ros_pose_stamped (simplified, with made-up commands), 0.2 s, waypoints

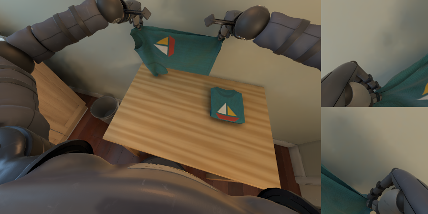R 678 -125 1096, 43 0 -90, 90 0 43, 0, tips 16 37 125, 21 50 126, 8 51 126, -12 47 122, -28 49 109. L 678 239 1096, 43 0 -90, -90 0 -43, 0, tips 15 -37 125, 21 -52 126, 1 -50 126, -13 -47 121, -27 -49 109. Camera 115 15 1393, 48 11 -87, 22 -98 0
right_pose: {position: {x: 0.6779, y: -0.1247, z: 1.0965}, orientation: {x: 0.690, y: 0.689, z: 0.158, w: 0.155}}
right_gripper: {position: 0.0000}
right_thumb: {thumb_x: 0.0164, thumb_y: 0.0371, thumb_z: 0.1248}
right_index: {index_x: 0.0215, index_y: 0.0504, index_z: 0.1257}
right_middle: {middle_x: 0.0084, middle_y: 0.0513, middle_z: 0.1262}
right_ring: {ring_x: -0.0125, ring_y: 0.0469, ring_z: 0.1221}
right_little: {little_x: -0.0277, little_y: 0.0493, little_z: 0.1093}
left_pose: {position: {x: 0.6782, y: 0.2385, z: 1.0958}, orientation: {x: -0.689, y: 0.691, z: -0.154, w: 0.156}}
left_gripper: {position: 0.0000}
left_thumb: {thumb_x: 0.0149, thumb_y: -0.0369, thumb_z: 0.1248}
left_index: {index_x: 0.0212, index_y: -0.0519, index_z: 0.1261}
left_middle: {middle_x: 0.0015, middle_y: -0.0499, middle_z: 0.1256}
left_ring: {ring_x: -0.0125, ring_y: -0.0467, ring_z: 0.1215}
left_little: {little_x: -0.0272, little_y: -0.0489, little_z: 0.1093}

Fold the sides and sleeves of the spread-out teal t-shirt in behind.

right_pose: {position: {x: 0.6141, y: -0.1248, z: 1.0525}, orientation: {x: 0.692, y: 0.692, z: 0.146, w: 0.144}}
right_thumb: {thumb_x: 0.0212, thumb_y: 0.0794, thumb_z: 0.1004}
right_index: {index_x: 0.0178, index_y: 0.0257, index_z: 0.1121}
right_middle: {middle_x: 0.0047, middle_y: 0.0380, middle_z: 0.1187}
right_little: {little_x: -0.0277, little_y: 0.0501, little_z: 0.1093}
left_pose: {position: {x: 0.6142, y: 0.2384, z: 1.0524}, orientation: {x: -0.691, y: 0.693, z: -0.147, w: 0.145}}
left_thumb: {thumb_x: 0.0208, thumb_y: -0.0801, thumb_z: 0.1001}
left_index: {index_x: 0.0183, index_y: -0.0251, index_z: 0.1125}
left_middle: {middle_x: 0.0046, middle_y: -0.0387, middle_z: 0.1194}
left_ring: {ring_x: -0.0124, ring_y: -0.0473, ring_z: 0.1216}
left_little: {little_x: -0.0271, little_y: -0.0492, little_z: 0.1093}
